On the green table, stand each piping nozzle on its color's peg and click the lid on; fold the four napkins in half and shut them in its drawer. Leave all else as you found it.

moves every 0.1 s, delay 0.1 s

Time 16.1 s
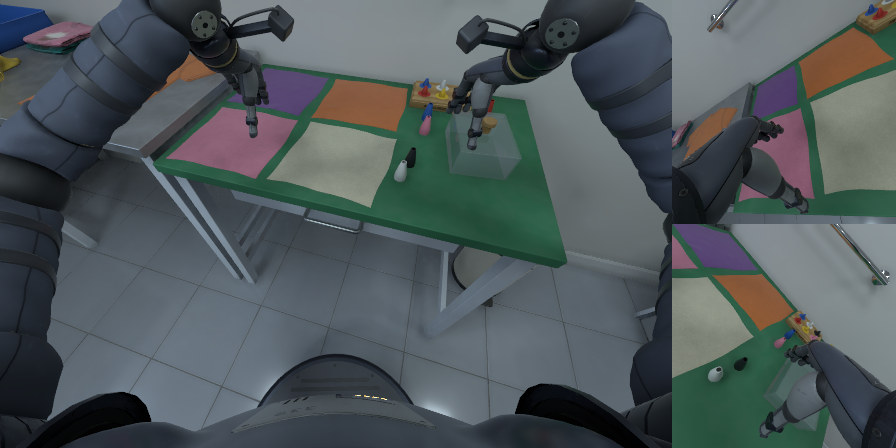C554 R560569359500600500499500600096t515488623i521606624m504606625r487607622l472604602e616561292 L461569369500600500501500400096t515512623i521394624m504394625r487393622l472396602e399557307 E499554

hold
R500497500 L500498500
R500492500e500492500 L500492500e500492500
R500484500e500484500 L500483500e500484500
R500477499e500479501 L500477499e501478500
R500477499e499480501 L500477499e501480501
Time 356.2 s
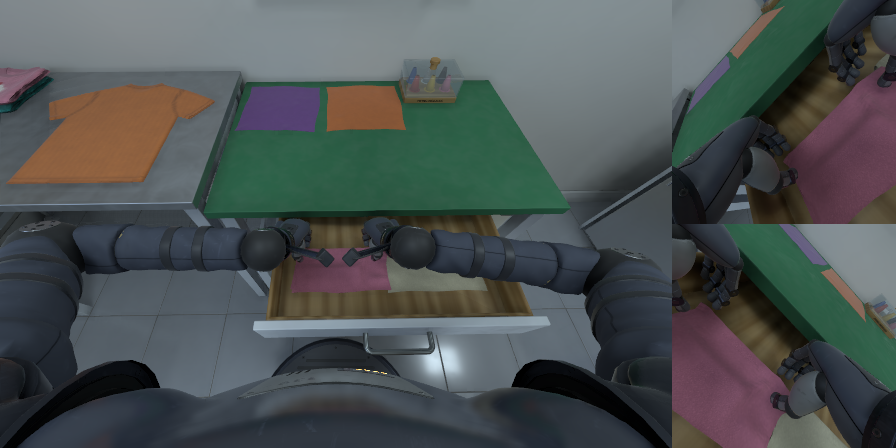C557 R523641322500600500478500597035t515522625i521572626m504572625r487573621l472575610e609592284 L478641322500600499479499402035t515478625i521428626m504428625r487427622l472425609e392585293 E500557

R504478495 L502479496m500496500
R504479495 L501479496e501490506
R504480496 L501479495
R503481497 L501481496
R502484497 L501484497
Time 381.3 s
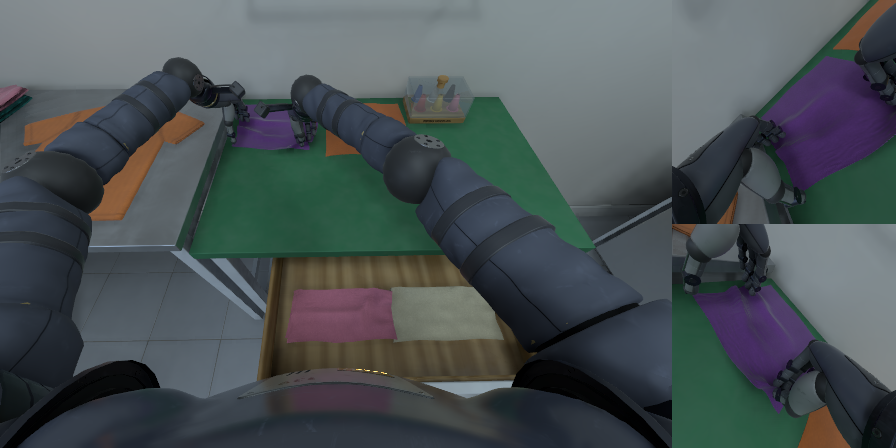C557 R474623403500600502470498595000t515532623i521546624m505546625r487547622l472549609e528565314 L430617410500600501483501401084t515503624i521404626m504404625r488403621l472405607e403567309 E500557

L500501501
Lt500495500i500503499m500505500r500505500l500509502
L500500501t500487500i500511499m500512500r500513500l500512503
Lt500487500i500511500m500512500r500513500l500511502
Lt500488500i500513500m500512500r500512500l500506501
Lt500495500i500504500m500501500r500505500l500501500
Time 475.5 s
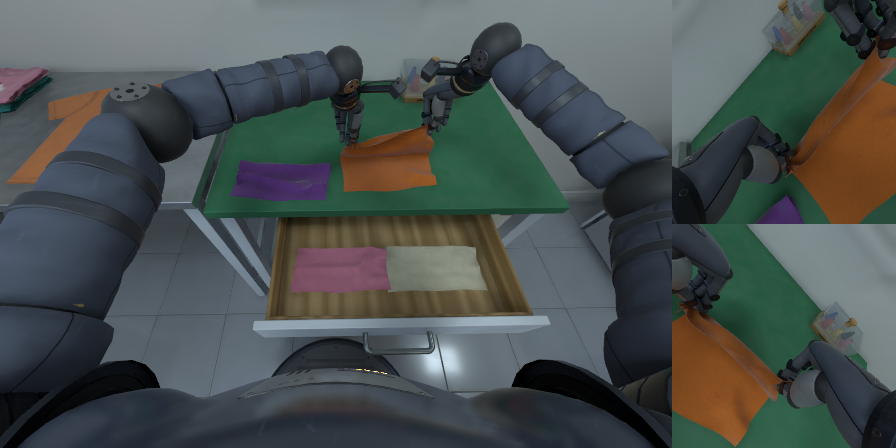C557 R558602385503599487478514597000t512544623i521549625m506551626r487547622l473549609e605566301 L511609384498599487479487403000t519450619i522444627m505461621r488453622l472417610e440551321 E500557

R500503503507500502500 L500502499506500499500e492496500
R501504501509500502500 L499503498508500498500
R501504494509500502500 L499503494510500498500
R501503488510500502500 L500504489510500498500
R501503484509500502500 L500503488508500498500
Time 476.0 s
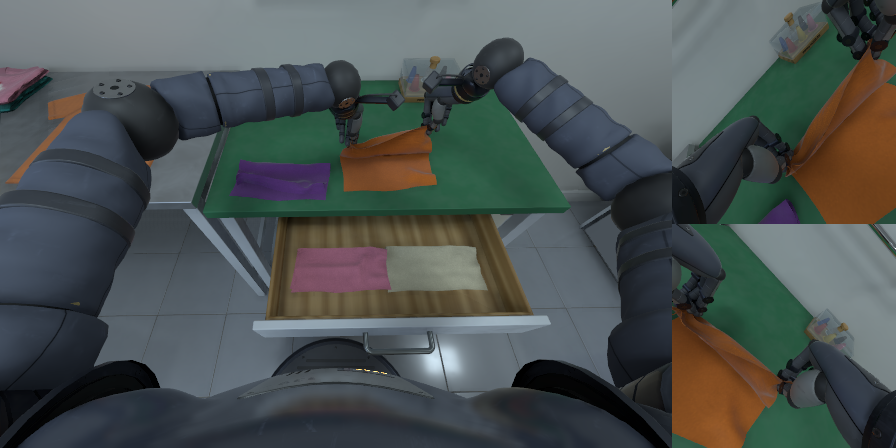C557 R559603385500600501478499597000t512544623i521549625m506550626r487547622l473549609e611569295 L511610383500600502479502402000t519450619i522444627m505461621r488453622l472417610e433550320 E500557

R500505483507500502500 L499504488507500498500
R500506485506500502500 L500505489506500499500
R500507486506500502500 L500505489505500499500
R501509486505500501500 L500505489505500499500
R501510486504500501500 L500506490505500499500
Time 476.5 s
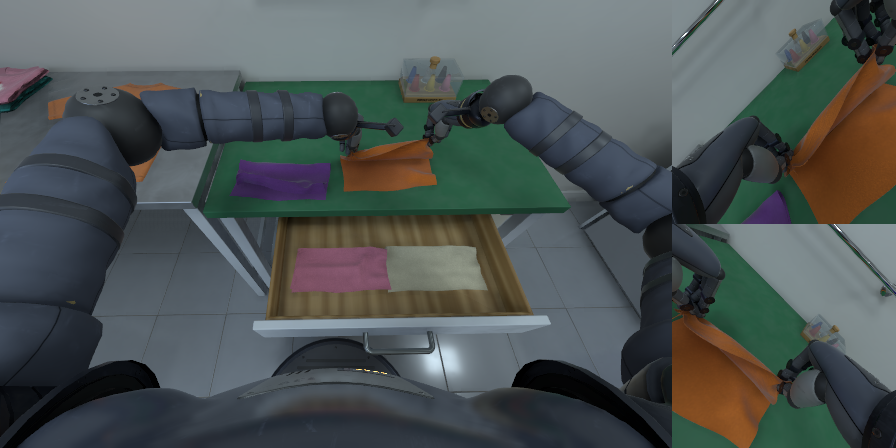C557 R559606378497599514478486597000t512544623i521549625m506550626r487547622l473549609e618572287 L511612378503599513479513403000t519450619i522444627m505462621r488453622l472417610e429552320 E500557

R500510487504499501500 L500507491504500499500
R500511488504499501500 L500507491503500499500
R500512489503500501500 L500507492503500499500e497503499
R500513490 L500507493502500500500e500500500
R500513491501500500500 L500507494501500500500e501504500
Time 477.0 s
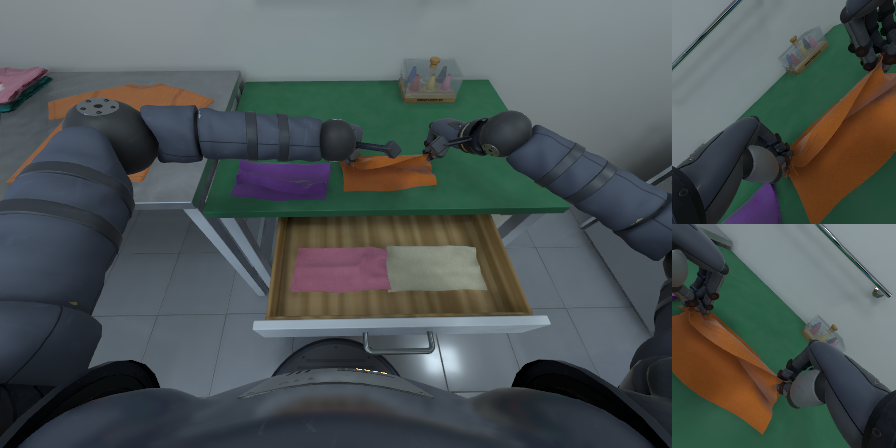C557 R559612371495598521478479595000t512544623i521548625m506550626r487547622l473549609e622575279 L511616373505598521479521405000t519450619i522444627m505462621r488453622l472417610e427555319 E500557

R500513492502500500500 L500506495501500500500e498507499
R500510494 L499505496501500500500e498505499
R500509495 L500505496501500500500e500501500
R500507496 L500504497e500501500
R500505497501500500500 L500502498501500500500
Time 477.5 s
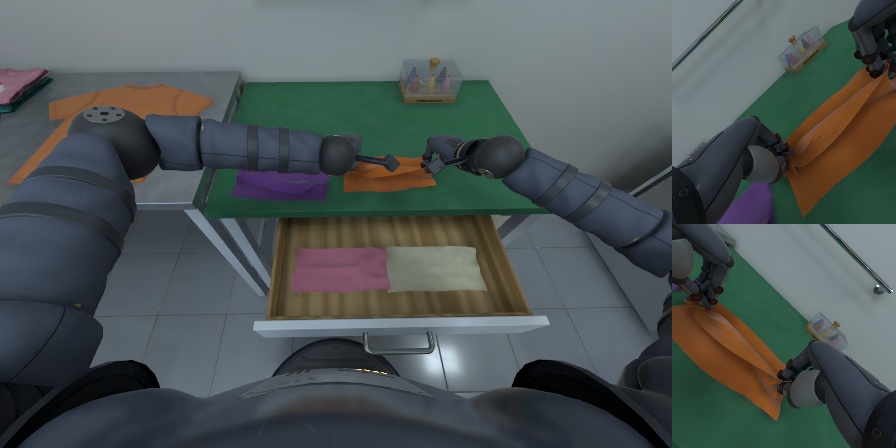C557 R559618367495597523478477595000t512544623i521548625m506550626r487547622l473549609e623577275 L511619370505597523479523405000t519450619i522444627m505462621r488453622l472417610e427557319 E500557

hold
hold
hold
hold
R500498502 L500499501
R500495504 L500497502499500500500
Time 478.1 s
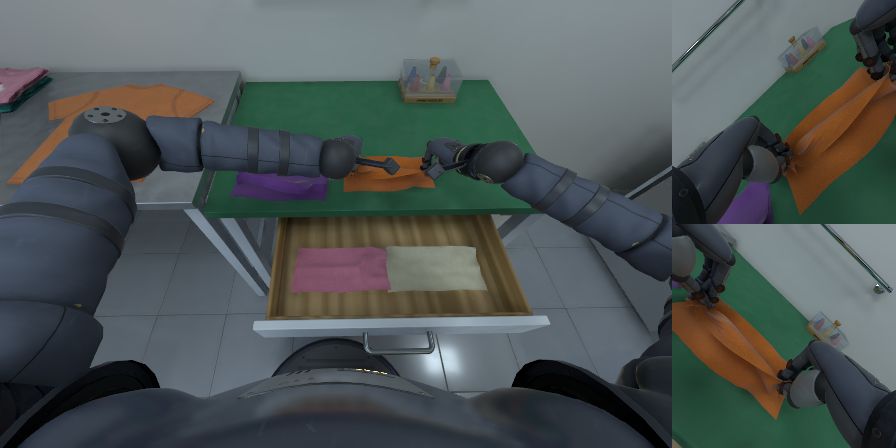C557 R559619366495597524478476594000t512544623i521548625m506550626r487547622l473549609e624578274 L511620370505597524479524405000t519450619i522444627m505462621r488453622l472417610e426558319 E500557

R500493507499500500500 L500495504
R500491509 L500494505499500500500
R499489510499500500500 L500492506499500500500
R499487511498500500500 L500491507499500500500
R500486513498500500500 L500491508498500500500
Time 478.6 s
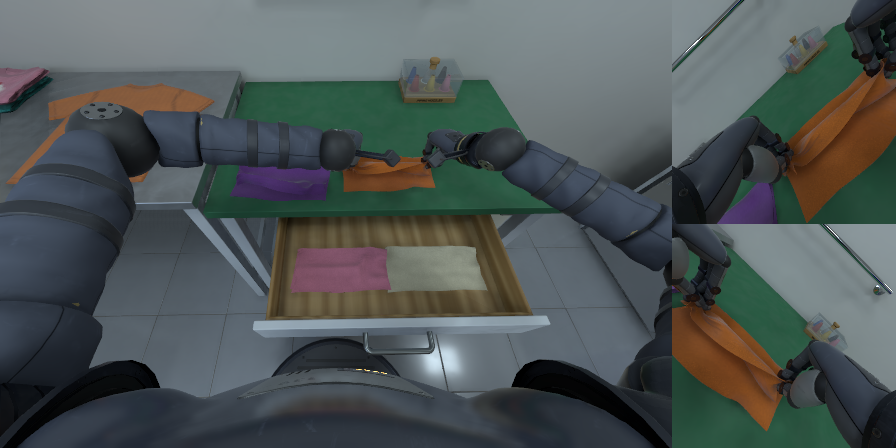C557 R558615371495597522478478595000t512544623i521548625m506550626r487547622l473549609e621576279 L511617373505597522479522405000t519450619i522444627m505462621r488453622l472417610e427555319 E500557

R500487515498500499500 L500492509498500500500
R499490516498500499500 L500492510498500501500
R499491516497500499500 L499493511497500501500
R500491517497500499500 L499494512496500501500
R500492517497500499500 L500494513496500501500e506492501
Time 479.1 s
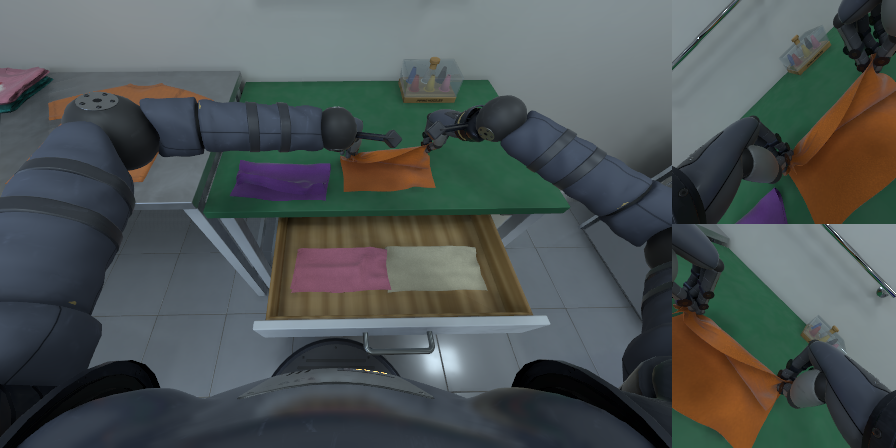C557 R559609379496599517478483596000t512544623i521549625m506550626r487547622l473549609e617574287 L511613378504598517479517404000t519450619i522444627m505462621r488453622l472417610e429553320 E500557

R500495517497500499500 L500494513497500500500
R499497517497500500500 L500495512498500500500
R499498515498500500500 L500498510498500500500
R500499513499500499500 L499499509498500501500
R500500509499500499500 L500500506
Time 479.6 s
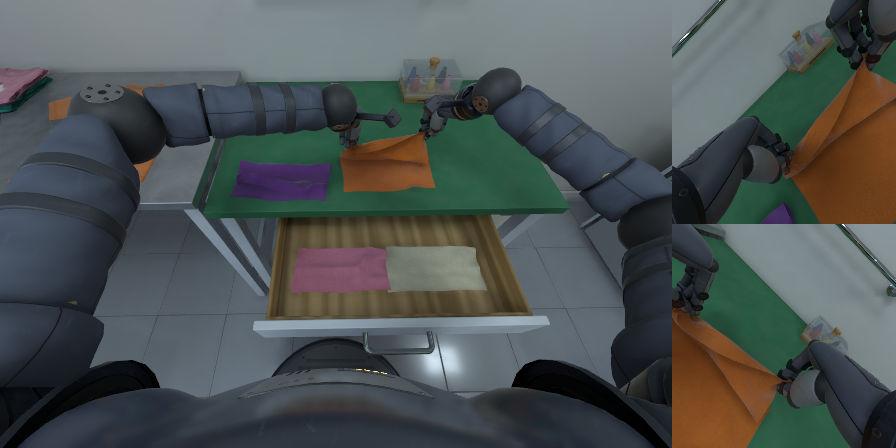C557 R558607387497599511477488597000t512544623i521549625m506550626r487547622l473549609e612573293 L511611384503599512479512403000t519450619i522444627m505462621r488453622l472417610e432551320 E500557

R499500506 L500500504
R500500503
hold
R500500500
L500500500499500500500
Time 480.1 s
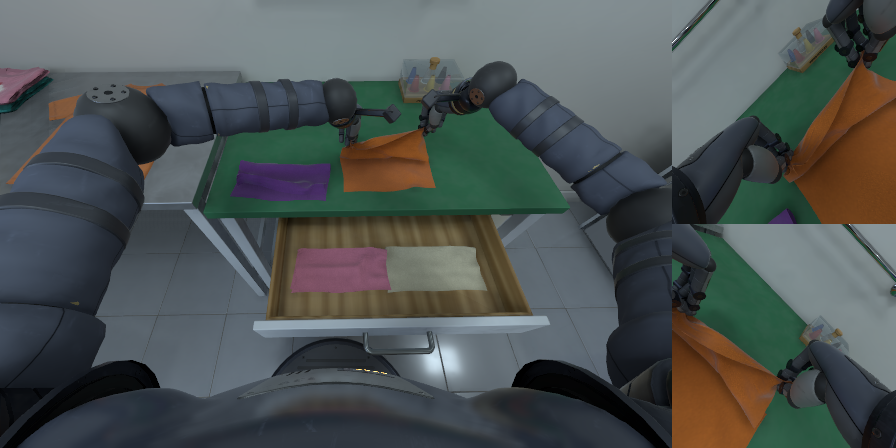C557 R559607390498599510477489597000t512544623i521549625m506550626r487547622l473549609e609572295 L511611386502599511479511403000t519450619i522444627m505462621r488453622l472417610e433551320 E500557

hold
hold
hold
R500500497 L500500497501500500500
R500501494501500500500 L500500495502500500500
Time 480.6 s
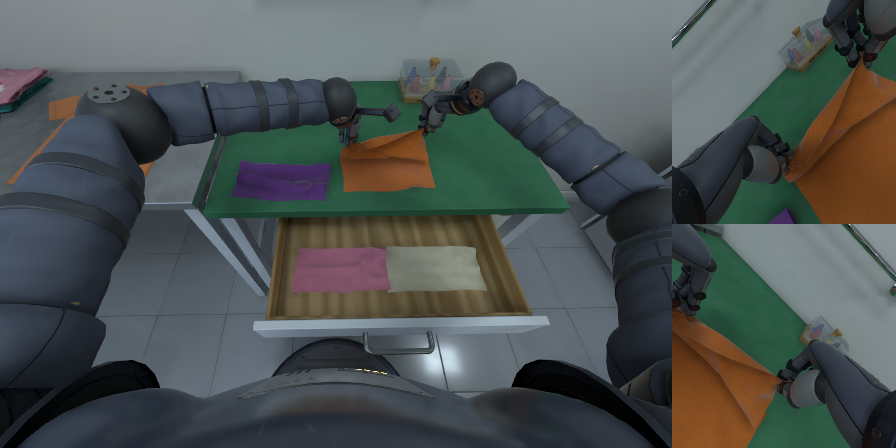C557 R558607390498599510477489597000t512544623i521549625m506550626r487547622l473549609e609573295 L511611386502599510479510403000t519450619i522444627m505462621r488453622l472417610e433551320 E500557

R501502491502500501500e509499492 L500500493502500499500
R501503489503500501500 L500501491503500499500
R500504486504500501500 L500502489504500500500
R500505484504500501500 L500503488504500500500e494498499
R500507484504500501500 L501505487503500499500
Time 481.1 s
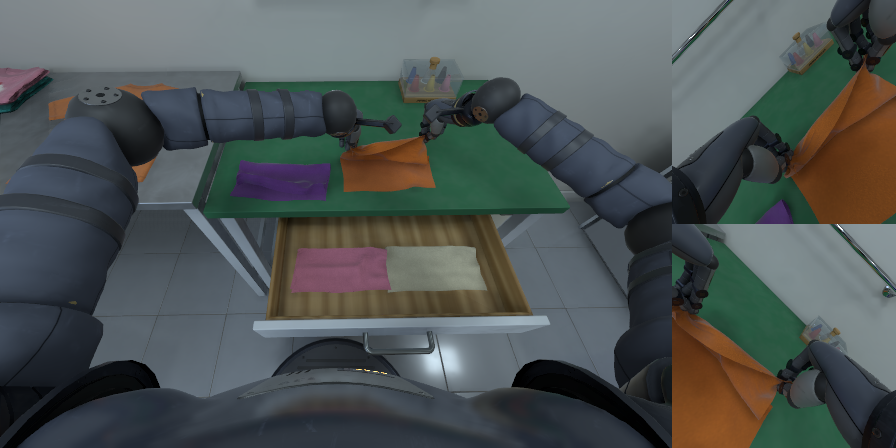C557 R559609384496599516478483596000t512544623i521549625m506550626r487547622l473549609e615573289 L511611381503599517479517404000t519450619i522444627m505462621r488453622l472417610e430551320 E500557

R500508485503500501500 L501506487503500499500
R500510486503500501500 L500508487503500499500
R500511487503500501500 L499509488503500499500
R500512488502500500500 L500510489
R501512490502500500500 L500510490501500500500
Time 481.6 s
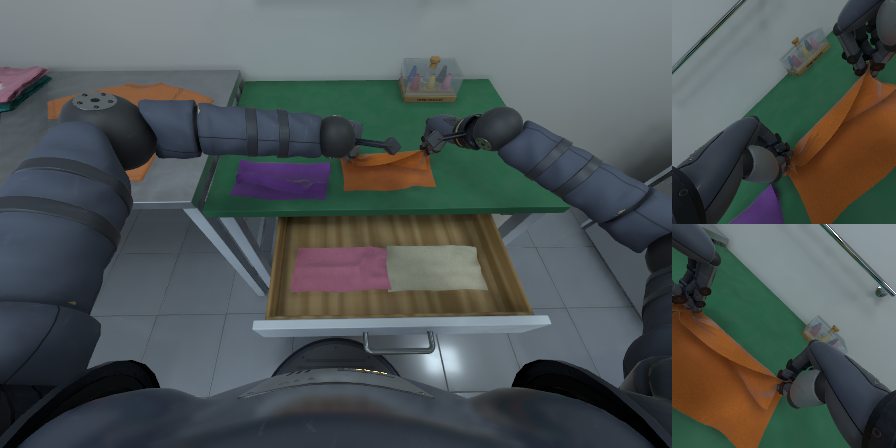C557 R559614376495597522478478595000t512544623i521548625m506550626r487547622l473549609e620576282 L511615374505597522479522405000t519450619i522444627m505462621r488453622l472417610e427554319 E500557

R500511492 L500509492
R500509494 L500508494501500500500
R500507496 L500506496
R500505497501500500500 L500504497
R500503498
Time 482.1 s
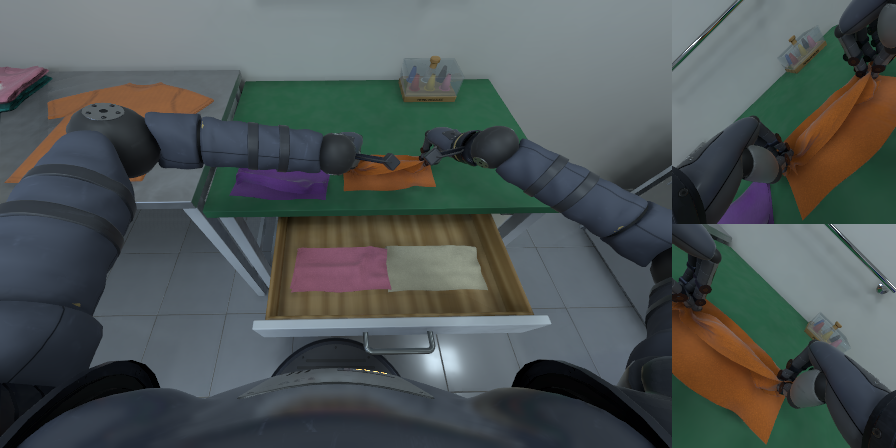C557 R559618373495597523478476595000t512544623i521548625m506550626r487547622l473549609e621578279 L511619371505597523479524405000t518450619i522444627m505462621r488453622l472417610e427557319 E500557

hold
hold
R500497501 L500498501
R500494502499500500500 L500496503
R500491504e498494505 L500494504
R499488505499500500500e498492506 L500493505499500500500
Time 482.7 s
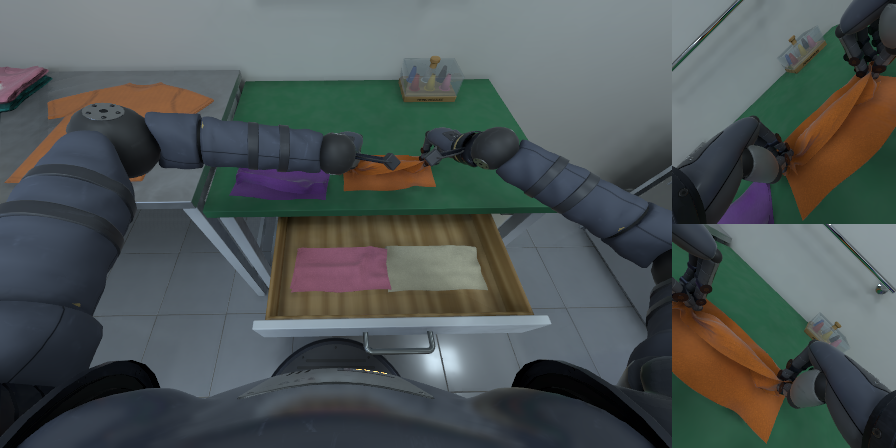C557 R559617374495597523478477595000t512544623i521548625m506550626r487547622l473549609e620577280 L511618372505597523479524405000t518450619i522444627m505462621r488453622l472417610e427556319 E500557

R499486507499500500500 L500491506
R500485509498500500500 L500490507498500500500
R500484511498500499500 L500490508498500500500
R499485512498500499500 L500491510498500500500
R499488514498500500500 L499492510498500501500
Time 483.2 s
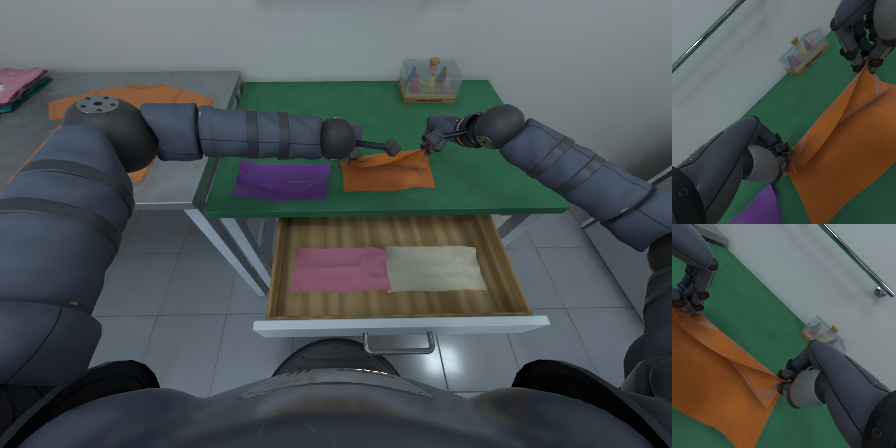C557 R559611378495598520478479595000t512544623i521548625m506550626r487547622l473549609e619575284 L511614375505598521479521404000t519450619i522444627m505462621r488453622l472417610e427554319 E500557

R499491517498500500500 L499493510497500501500
R500493518497500499500 L500494510497500501500e505492501
R499493518497500499500 L500495511497500500500
R499495518497500499500 L499496512497500500500
R499498518497500499500 L500498512497500501500
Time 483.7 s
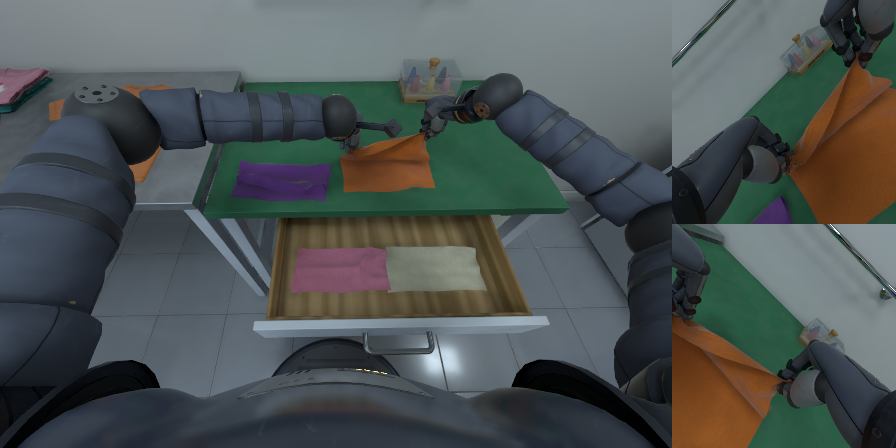C557 R558606387496599515478485596000t512544623i521548625m506550626r487547622l473549609e613573292 L511611381503599515479516404000t519450619i522444627m505462621r488453622l472417610e430551320 E500557

R500501518497500499500 L500499512497500501500
R500504517497500499500 L500500511497500501500
R499504515497500499500 L500501509497500500500
R499504512498500499500 L500501508497500500500
R500503508 L499500506
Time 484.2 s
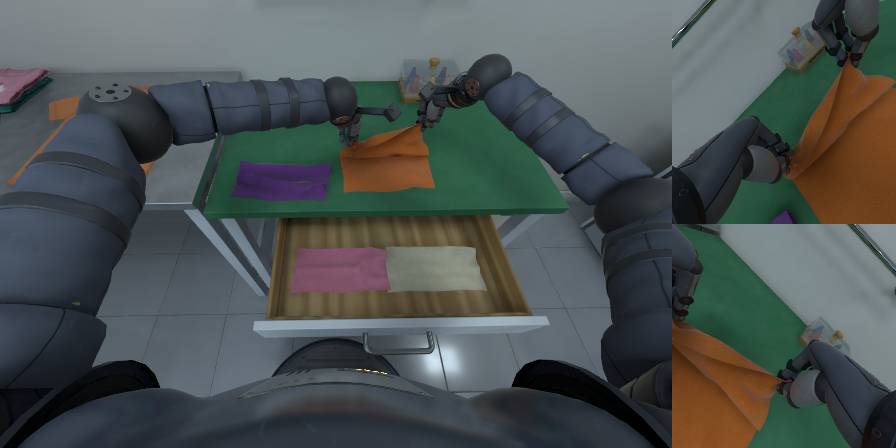C557 R558607396498600508477492597000t512544623i521549625m506550626r487547622l473549609e605571300 L511611387502600509479509403000t519450619i522444627m505462621r488453622l472417610e434551320 E500557

R500502506499500500500 L500500504499499501500
hold
R500500501 L500500500500500500500
hold
hold
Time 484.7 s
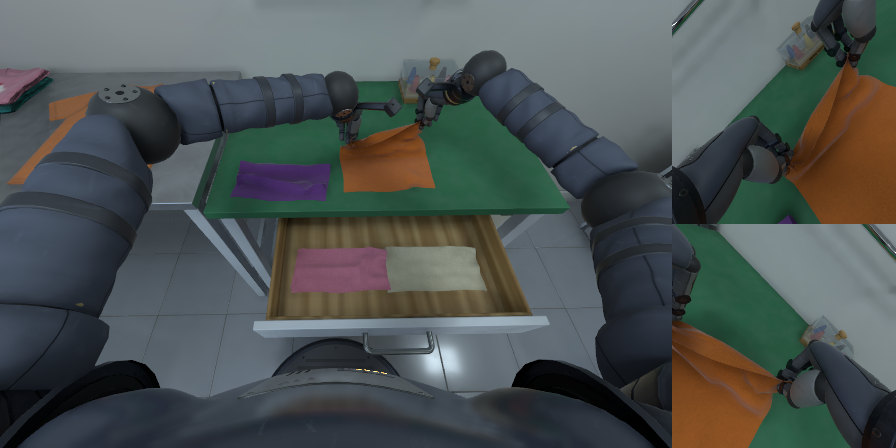C557 R558608399498600506477493597000t512544623i521549625m506550626r487547622l473549609e602571302 L511611388501600507479507402000t519450619i522444627m505462621r488453622l472417610e436552320 E500557

hold
hold
hold
hold
hold
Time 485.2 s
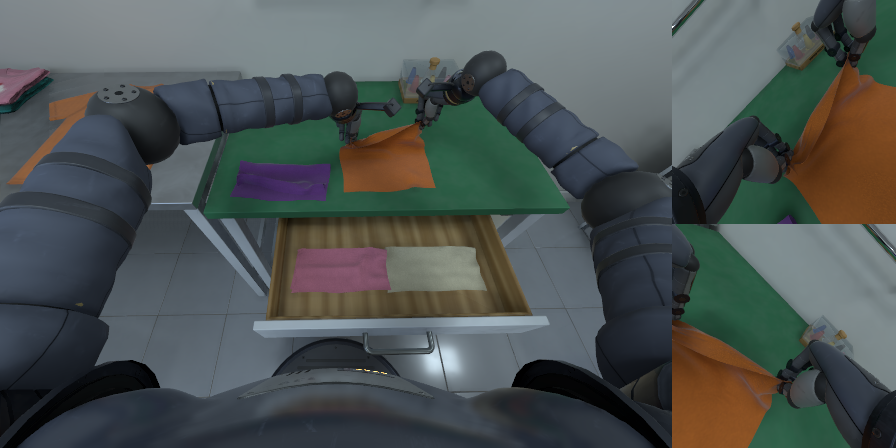C557 R558608399498600507477493597000t512544623i521549625m506550626r487547622l473549609e602571302 L511611388501600507479507402000t519450619i522444627m505462621r488453622l472417610e436552320 E500557

hold
R500499497 L500499499
R500498494501500500500 L500499497
R500497492 L500499496501500500500
R501496490502500500500 L500499495502500499500
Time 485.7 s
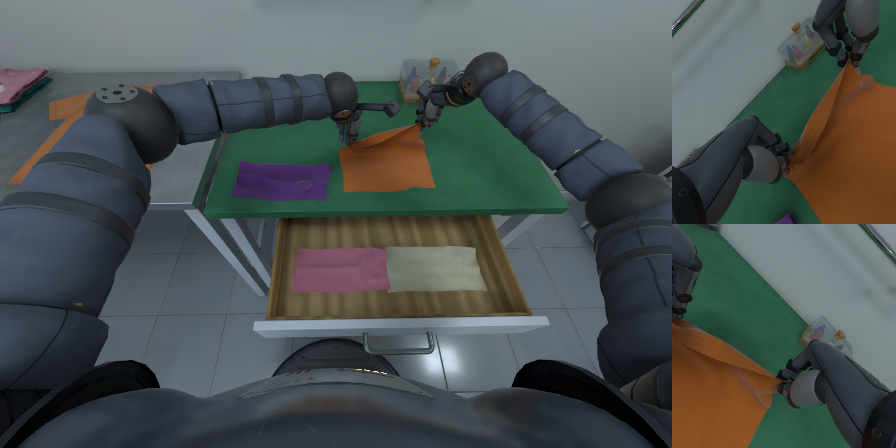C557 R558608397498600507477492597000t512544623i521549625m506550626r487547622l473549609e604571300 L511611387501600507479508403000t519450619i522444627m505462621r488453622l472417610e435551320 E500557

R501496488 L500500493502500499500
R500496485502500501500 L500500492502500500500
R501497484502500501500 L500500491502500500500e495496500
R501499483502500501500e514499488 L500500491502500499500
R500500483502500501500 L500501491502500499500
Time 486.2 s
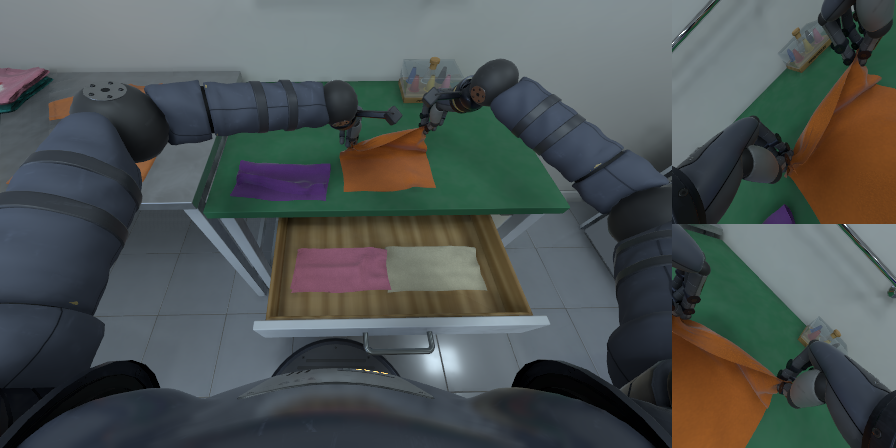C557 R559606389497599512477488597000t512544623i521549625m506550626r487547622l473549609e611572294 L511611383503599512479512403000t519450619i522444627m505462621r488453622l472417610e432550320 E500557

R500500484503500500500 L499502490502500500500
R500503484502500500500 L499503490503500500500
R501504484502500501500 L500504490503500499500
R501506484503500501500 L501505490503500499500
R501507485504500501500 L500505490503500500500
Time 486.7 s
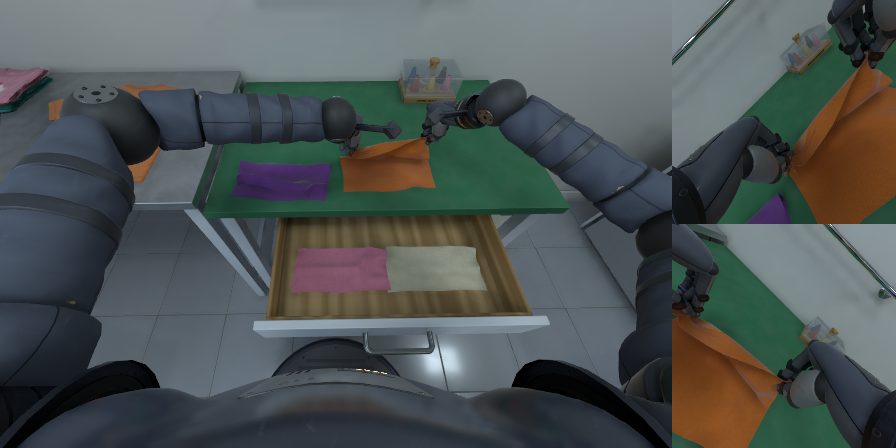C557 R559607380496598517478483596000t512544623i521548625m506550626r487547622l473549609e617573287 L511613378504598517479518404000t519450619i522444627m505462621r488453622l472417610e429552320 E500557

R500509486503500501500 L499506490503500500500
R500511488503500501500 L500507490503500499500
R500512489 L500508491503500499500
R500512489502500501500 L500508492
R500513490 L500507493501500500500e500501500
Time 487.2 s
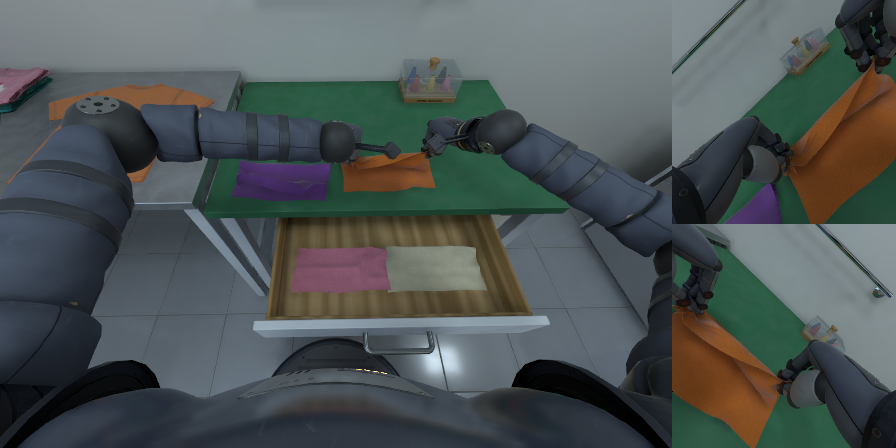C557 R559613374495598522478478595000t512544623i521548625m506550626r487547622l473549609e620575281 L511616374505597522480523405000t518450619i522444627m505462621r488453622l472417610e427554319 E500557

R500513492501500500500 L501507493
R500511493 L501506495501500500500
R500509495 L500505496
R500507496501500500500 L500504496
R500504497 L499503498
